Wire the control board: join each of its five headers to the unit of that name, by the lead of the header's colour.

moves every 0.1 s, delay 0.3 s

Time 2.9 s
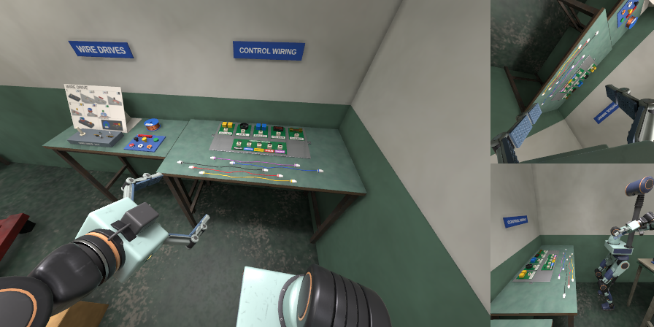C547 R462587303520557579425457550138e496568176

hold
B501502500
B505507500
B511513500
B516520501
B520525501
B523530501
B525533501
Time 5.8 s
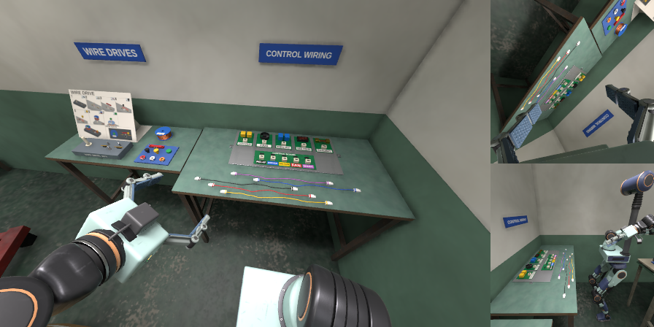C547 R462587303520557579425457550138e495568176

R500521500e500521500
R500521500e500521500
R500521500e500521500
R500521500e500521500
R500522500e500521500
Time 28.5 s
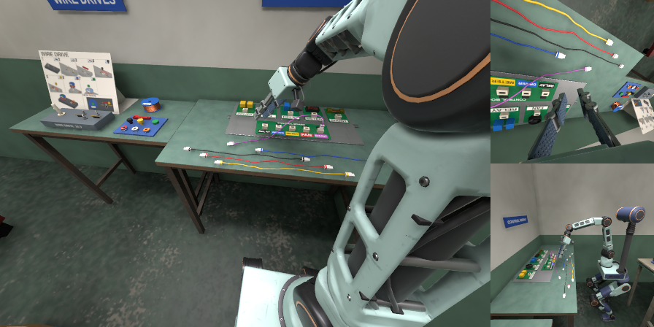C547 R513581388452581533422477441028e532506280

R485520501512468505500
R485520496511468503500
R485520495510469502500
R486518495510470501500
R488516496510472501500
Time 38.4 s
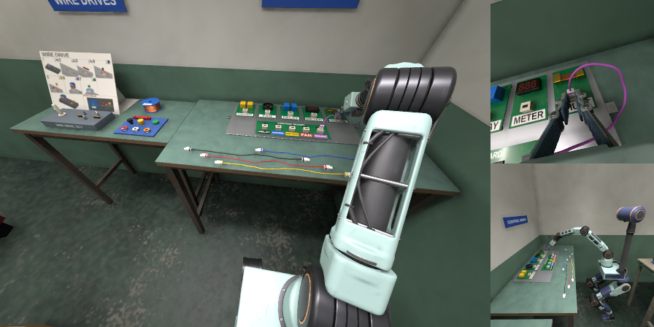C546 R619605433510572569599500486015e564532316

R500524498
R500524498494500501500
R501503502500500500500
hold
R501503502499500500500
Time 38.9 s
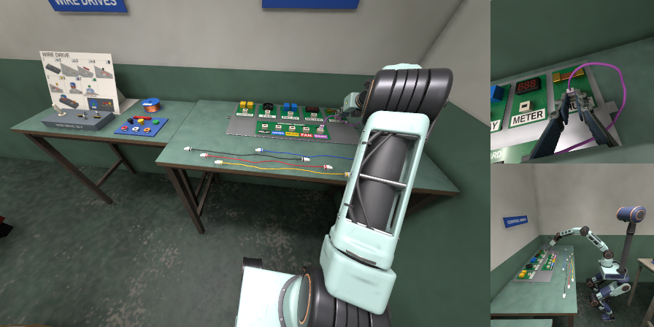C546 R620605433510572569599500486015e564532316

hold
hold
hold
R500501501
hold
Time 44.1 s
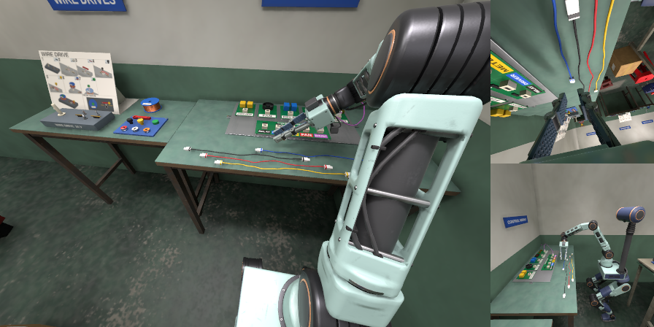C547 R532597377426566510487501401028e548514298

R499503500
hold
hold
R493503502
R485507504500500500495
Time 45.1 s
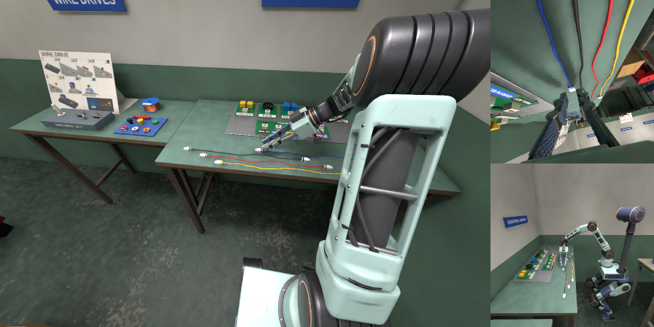C547 R521607378426566510487500401023e545516302

R499507502
hold
hold
R500500500500500500477
hold
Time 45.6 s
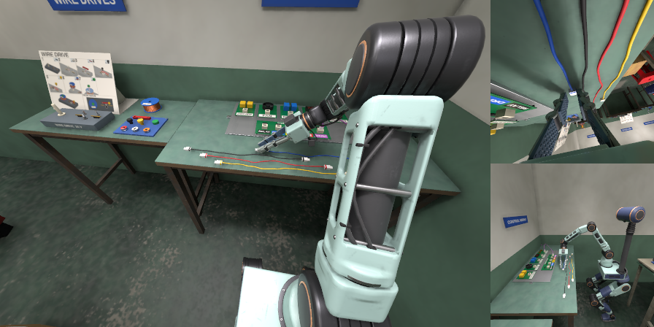C547 R520611379426566510487500401023e545517303

hold
hold
hold
hold
hold
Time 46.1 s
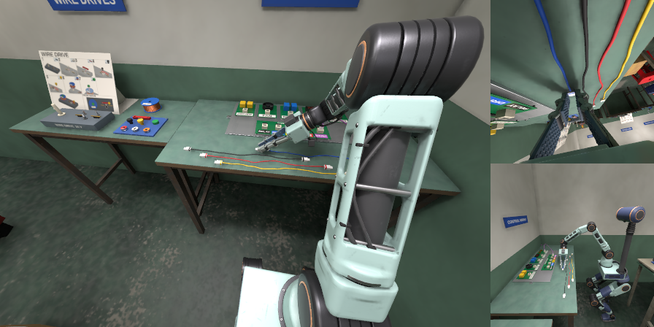C547 R520611379426566510487500401015e545517303

hold
R503491500
R506481500502500499500
R509473501512497497500
R510471503522495495500
R509474505528493491500
R508479506529492488500
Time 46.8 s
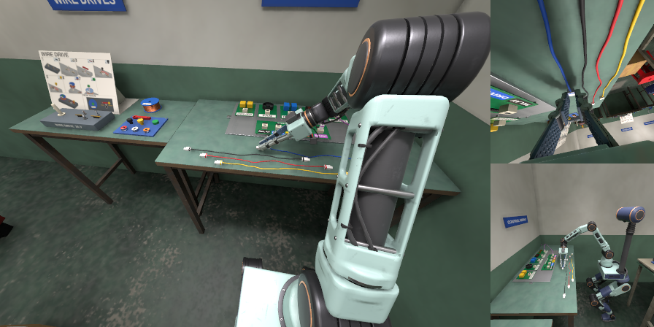C547 R521606379426567512488504401015e545514299

R506483507528492485500
R506484508528492483500
R506484509526492480500
R507484510524491478500
R507485510522491476500
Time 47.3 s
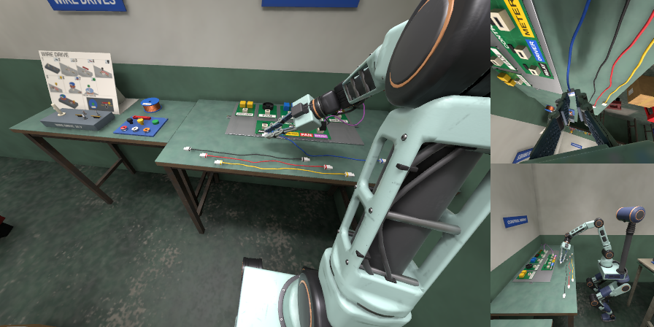C547 R526593383438569537508553416015e543505280

R507485511520491475500
R507486512518491473500
R508488513515490471500
R510492514512490470500
R512496515510490470500
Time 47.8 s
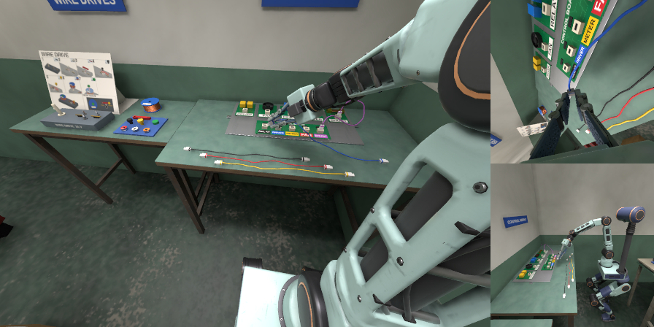C547 R529585388460571558549570448015e540502267

R512500516507490469500
R511504516505490469500
R511510517502489468500
R511517518499490470500
R509527521499493478500
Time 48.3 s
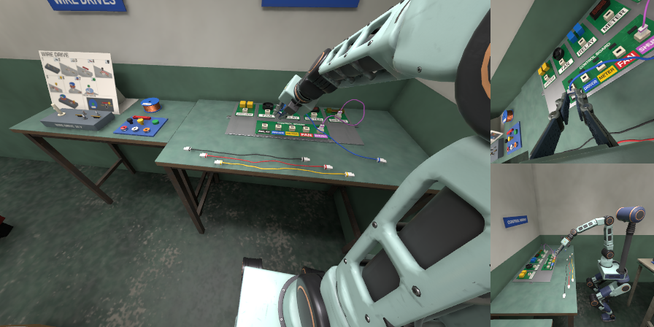C547 R535582396489573567589537473015e538502267

R506534521499496488500
R504531516
R503522510
R502510504
hold
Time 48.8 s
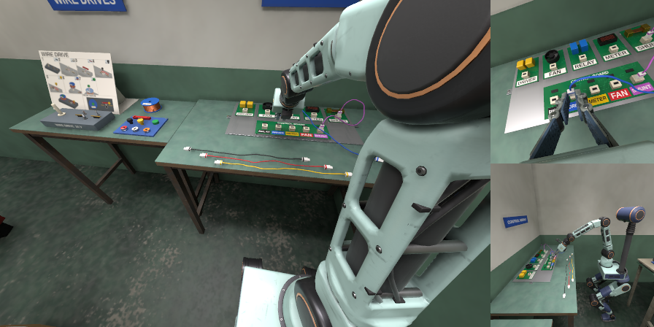C547 R539594406509574566599501486015e534505279

hold
R500500500500500499500
R500500500
hold
hold
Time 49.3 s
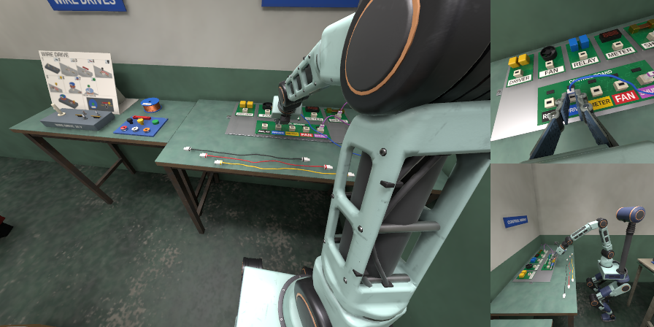C547 R540599409509574566599500486015e533507284

hold
hold
hold
hold
hold
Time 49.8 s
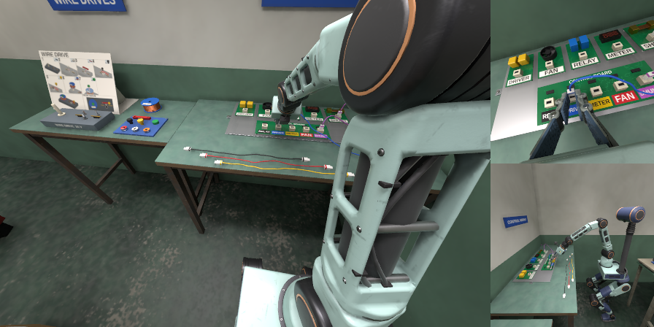C547 R540599409510574566599499486015e532507284

hold
hold
hold
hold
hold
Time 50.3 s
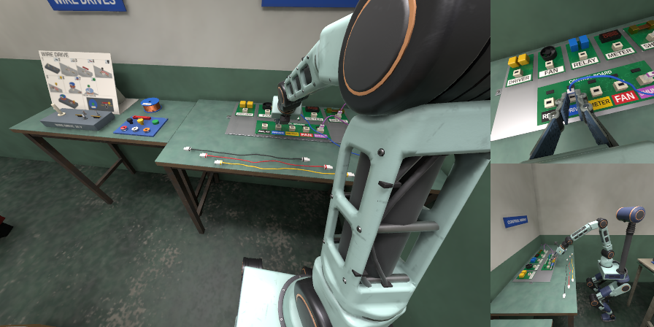C547 R540599409510574566599499486015e532507284

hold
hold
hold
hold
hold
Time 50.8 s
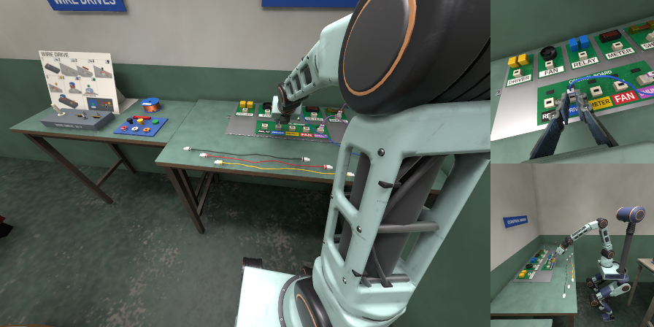C547 R540599409510574566599499486015e532507284

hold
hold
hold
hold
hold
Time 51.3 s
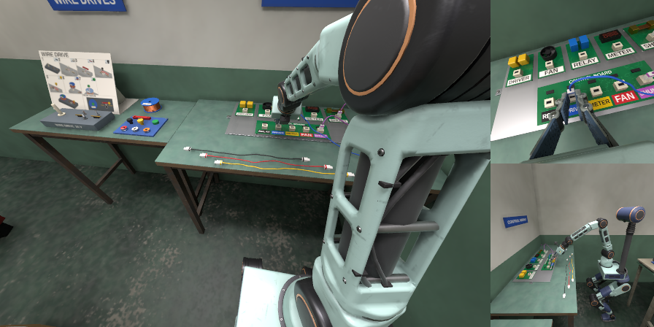C547 R540599409510574566599499486015e532507284

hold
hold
R499501501499500500500
R498502501498500500500
R498503501
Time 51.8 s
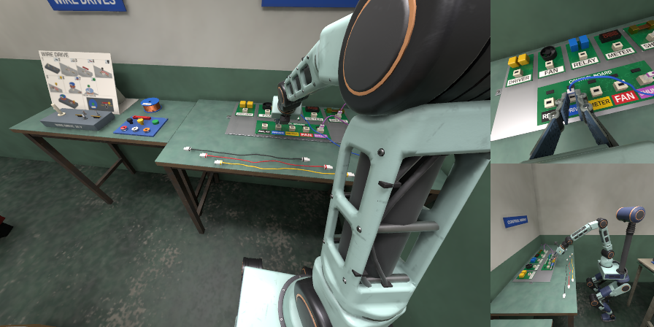C547 R540599409510574566599499486015e532507284

R499503501
R500504501
R500504500
R500504500
R500504500
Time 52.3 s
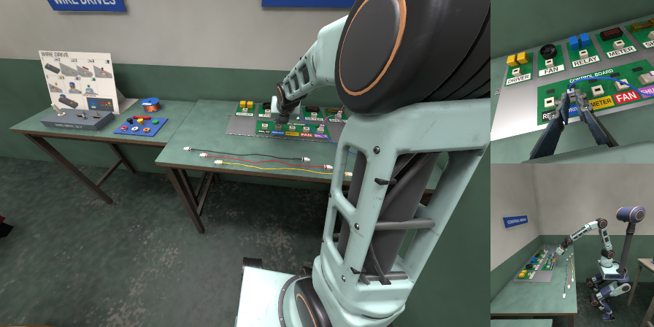C547 R539601409510575565599499486015e532507286

R500504500
R500505500499500500500
R500507499
R500509499
R500510499
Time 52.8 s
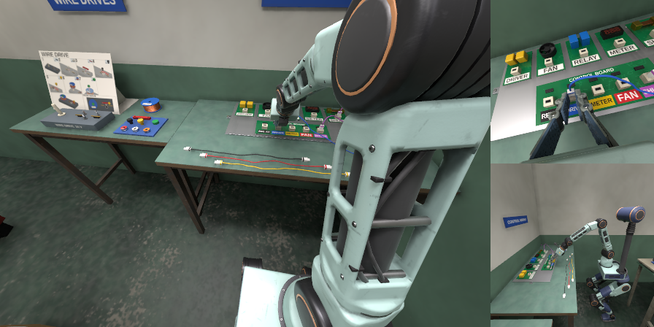C547 R539602409510575565599499486015e532508286

R500512499
R500512499497500500500
R500513499
R500515498
R500518498
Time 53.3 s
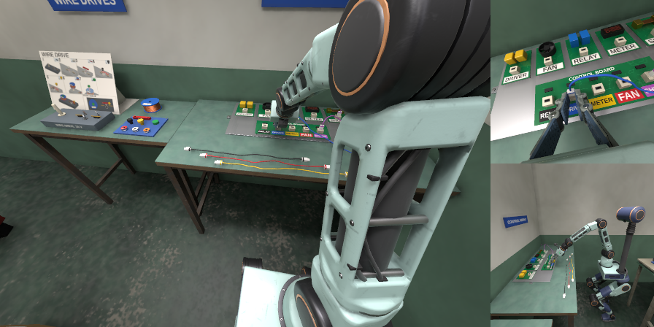C546 R539604409510574566599499486015e531508287

R500519499
R500521499
R500521498495500500500
R500502502500500500500
hold
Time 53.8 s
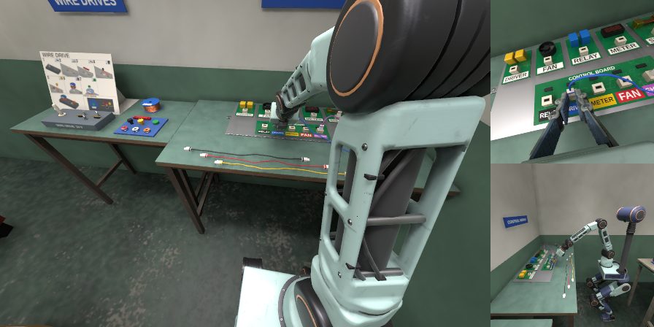C546 R539605410510574567599499486016e531508288

hold
hold
hold
hold
R500501500
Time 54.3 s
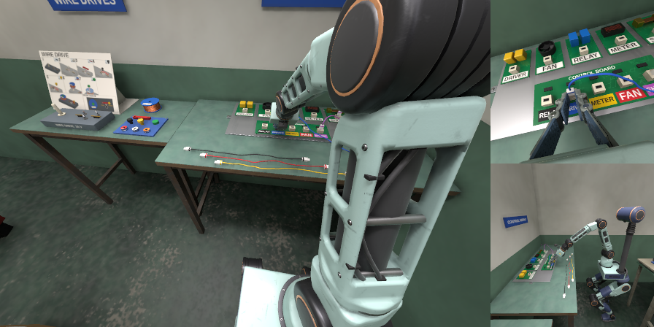C547 R539605409510574567599499486015e531508287

hold
hold
hold
R500500500
hold
hold
hold
R500500500500500500513
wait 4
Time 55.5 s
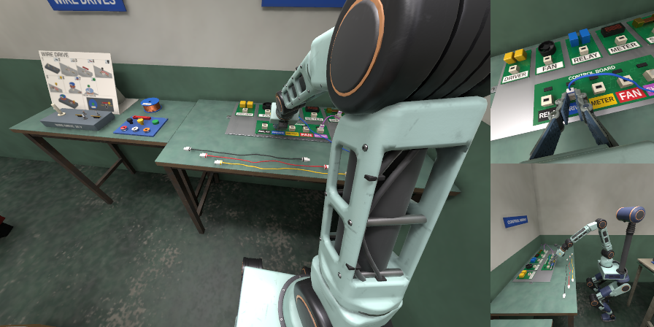C547 R539605409510574567599499486019e531508287

hold
R499492496
R499482491
R501470482499500497500
R505463475498499493500
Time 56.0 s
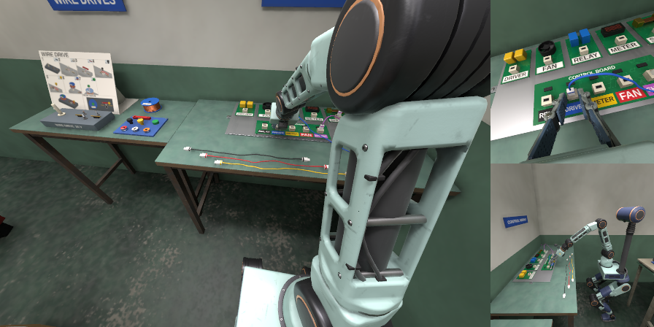C547 R539604408510574567599499486028e531508285

R517465471496497484500
R530475471492496475500
R536487477488496471500
R537496481485495470500
R538502484481495471500
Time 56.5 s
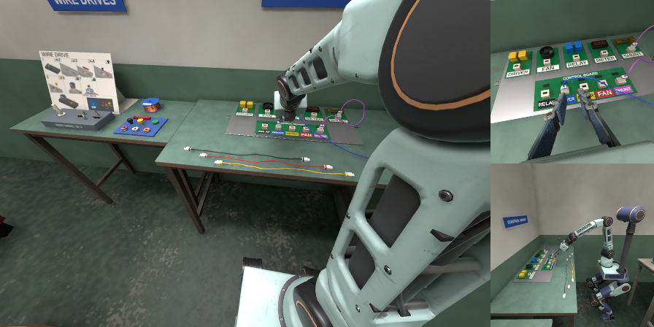C547 R546588395524574563597476491028e533503270

R538503485478495473500
R538504486475496476500
R537504487472496480500
R537503488470496483500
R537502489469496487500
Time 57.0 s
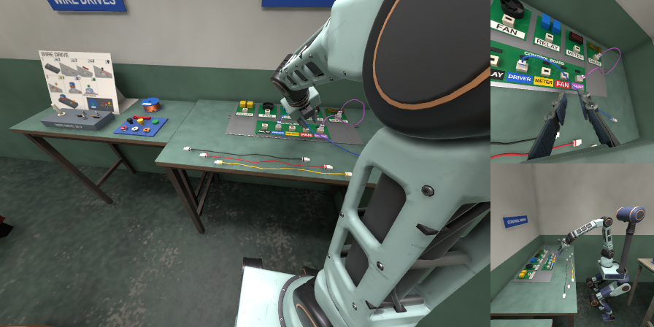C547 R566587386556573540573434518028e530504276

R538501490467496490500
R538501491466496494500
R538500492466496499500
R538499494466496503500
R541500494467495506500
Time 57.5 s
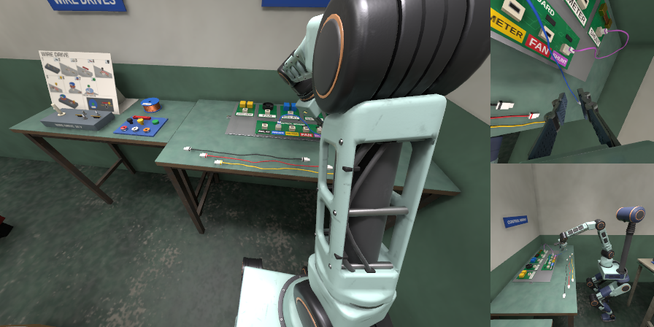C547 R584588380569572505557441558028e529510291

R544503493470496509500
R544511491478497508500
R538521491487498506500
R526521492494499503500
R514518495498499500500
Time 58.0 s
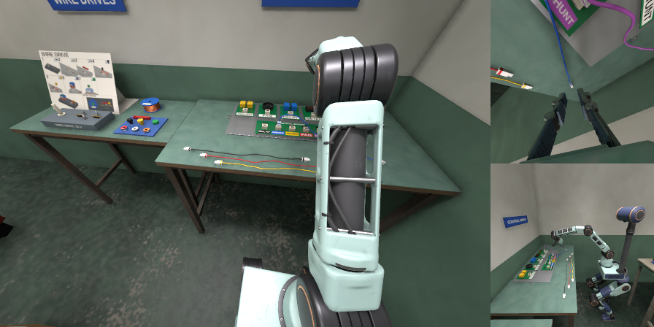C547 R609590376562570465554494584028e541528316

R505510497
hold
R500499500
hold
R501501500500500501496
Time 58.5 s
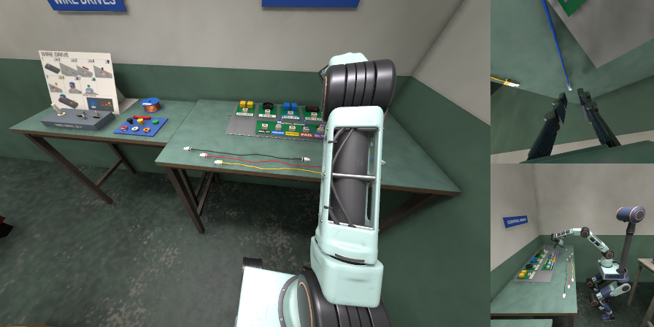C547 R617598373561570462553500585028e545531319

R508504498497500502500
R516509496493500504500
R522513494488500508500
R526514493484499510500
R525514493485499510500
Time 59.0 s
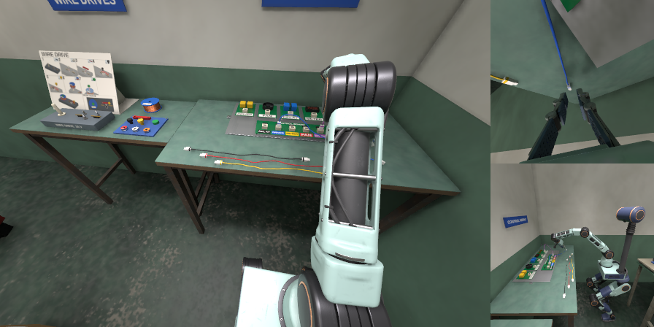C547 R620599372559570458553506585024e548533321

R520513494488499508500
R513511496493499504500
R507510498497500501500
R503508498
R502507498
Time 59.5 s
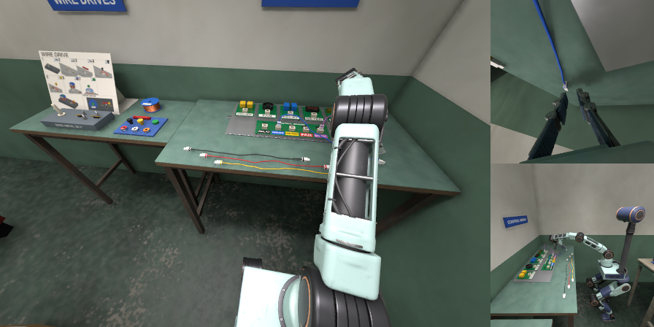C547 R631607369548567443549533581024e560550329

R499502496504500497500
R496497494508499495500
R494497491510499494500
R494499491510500494500
R494501492510500495500
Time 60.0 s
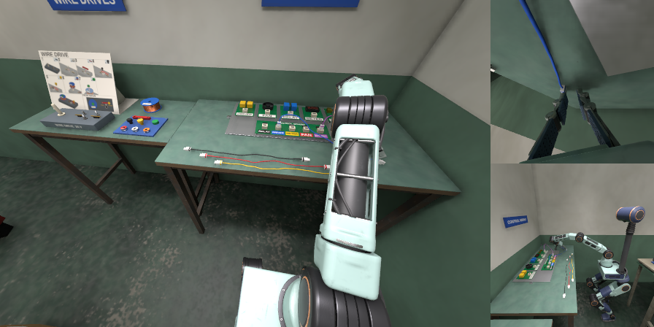C547 R631609367551567447550527582024e558544327

R495502492510500495500
R495503493510500495500
R496504494509500495500
R498502496506501497500
R499501499
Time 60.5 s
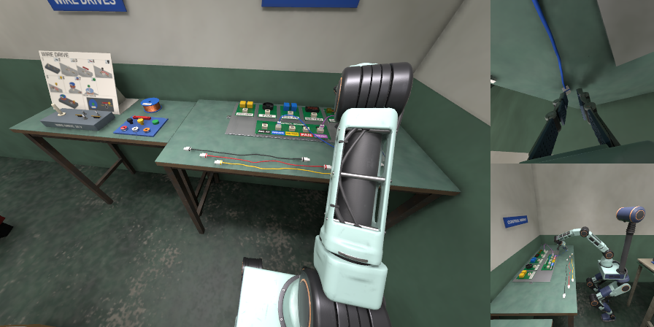C547 R629609362559570460551506586024e550529317

R500501500500500500500
R500501500
hold
hold
R498499496500503500500
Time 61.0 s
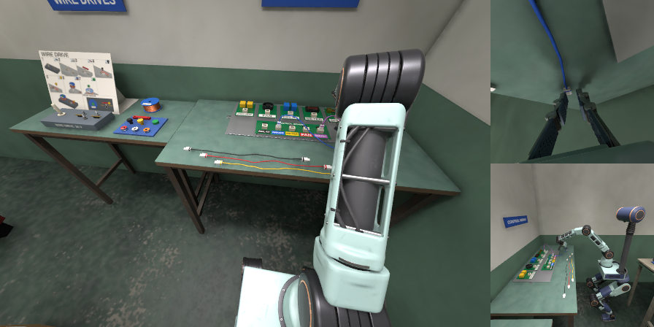C547 R628609362561570464552500586024e549526314

R496498493500505500500
R497502494500504500500
R499507498500502500490
R500507500
hold
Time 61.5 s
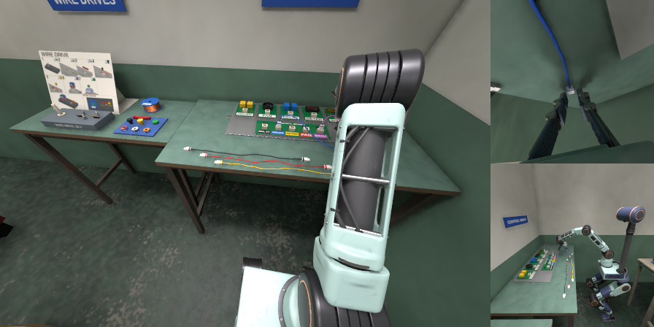C547 R627609360559570461556500583024e549526314

R500501500
R501501501500500500492
R501500501500500500492
R500500500500500500492
hold
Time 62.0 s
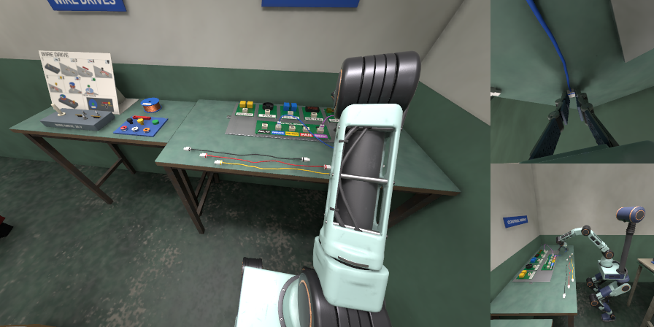C547 R627611360559570460556500583016e549527315

hold
hold
R497490502
R493479505
R484469511502500499500
R475464517504500497500
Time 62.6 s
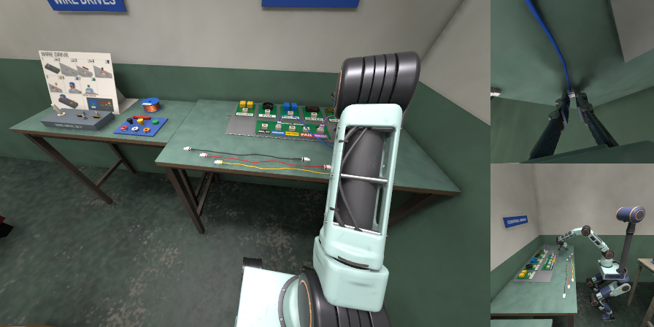C547 R627611359559570460556500583015e548527315

R463466525509501494500
R453472532515502492500
R448478536522502491500
R448480537528503491500
R449481536531503493500
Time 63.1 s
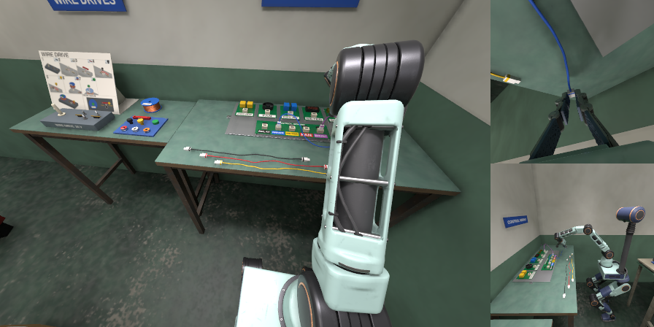C547 R613594369563570467556487582015e540522311

R447482536532503497500
R446484537533503501500
R446487537533503504500
R446489538532503508500
R445491538531503512500
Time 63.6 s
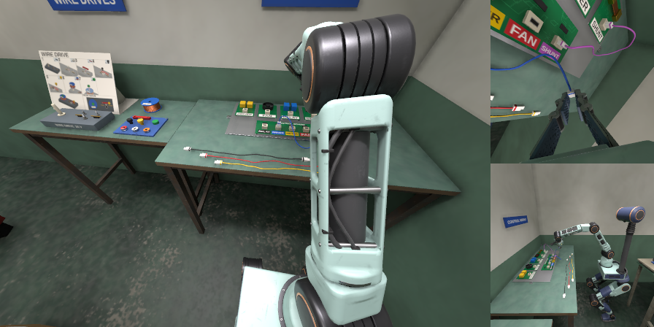C547 R584583389571571502557441558015e527516301

R445494538530503515500
R444497538528503518500
R444500538526503522500
R445502538523503524500
R444503538520503527500
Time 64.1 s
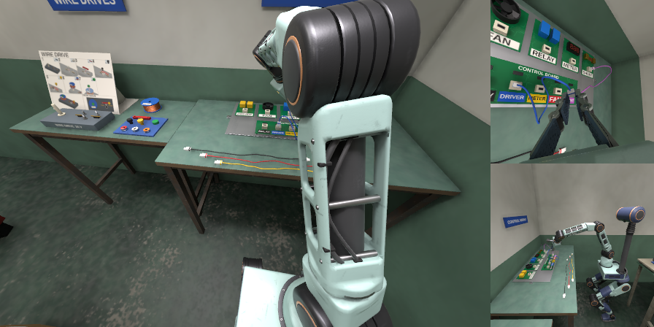C547 R554578410558571540572433515015e521514296

R444504538517503528500
R445503538514502527500
R445505537510501524500
R451513536506501518500
R458524533503501512500
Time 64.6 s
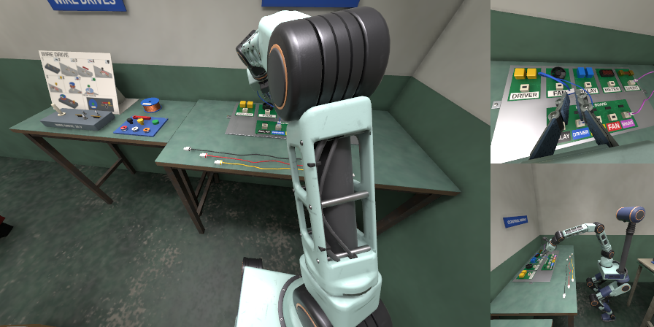C547 R523579430528572564596473489015e518518301

R471535526501500506500
R484540518
R494535511501499501500
R500524506
R502512502500500500500
